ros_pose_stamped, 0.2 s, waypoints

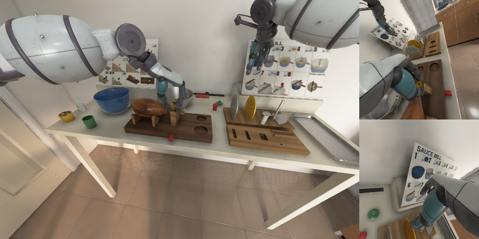R 890 -368 242, -1 -1 -100, 64 -77 0, 59, tips 21 4 153, 21 112 155, 9 54 93. L 704 30 143, 1 0 -100, -31 95 0, 15, tips 22 -40 152, 33 -76 154, 8 -76 154. Base. Head 0 36. Camera 267 0 391, 80 0 -60, 0 -100 0
right_pose: {position: {x: 0.8895, y: -0.3685, z: 0.2416}, orientation: {x: 0.941, y: 0.338, z: -0.005, w: 0.004}}
right_gripper: {position: 0.0588}
right_thumb: {thumb_x: 0.0215, thumb_y: 0.0037, thumb_z: 0.1534}
right_index: {index_x: 0.0209, index_y: 0.1117, index_z: 0.1546}
right_middle: {middle_x: 0.0088, middle_y: 0.0540, middle_z: 0.0932}
left_pose: {position: {x: 0.7042, y: 0.0299, z: 0.1429}, orientation: {x: -0.159, y: 0.987, z: -0.001, w: 0.005}}
left_gripper: {position: 0.0152}
left_thumb: {thumb_x: 0.0219, thumb_y: -0.0403, thumb_z: 0.1523}
left_index: {index_x: 0.0335, index_y: -0.0756, index_z: 0.1545}
left_middle: {middle_x: 0.0082, middle_y: -0.0760, middle_z: 0.1537}
base: {forward: 0.0000, left: 0.0000, turn_left: 0.000}
head: {pan: -0.001, tilt: 0.637}

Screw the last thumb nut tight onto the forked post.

right_pose: {position: {x: 0.8896, y: -0.3696, z: 0.2418}, orientation: {x: 0.941, y: 0.338, z: -0.005, w: 0.004}}
right_gripper: {position: 0.0586}
right_thumb: {thumb_x: 0.0215, thumb_y: 0.0040, thumb_z: 0.1534}
right_index: {index_x: 0.0210, index_y: 0.1119, index_z: 0.1546}
right_middle: {middle_x: 0.0088, middle_y: 0.0539, middle_z: 0.0925}
left_pose: {position: {x: 0.7062, y: 0.0299, z: 0.1429}, orientation: {x: 0.222, y: 0.975, z: -0.002, w: 0.003}}
left_gripper: {position: 0.0006}
left_thumb: {thumb_x: 0.0199, thumb_y: -0.0483, thumb_z: 0.1503}
left_index: {index_x: 0.0327, index_y: -0.0704, index_z: 0.1521}
left_middle: {middle_x: 0.0082, middle_y: -0.0714, middle_z: 0.1518}
base: {forward: 0.0001, left: 0.0002, turn_left: 0.000}
head: {pan: 0.001, tilt: 0.637}
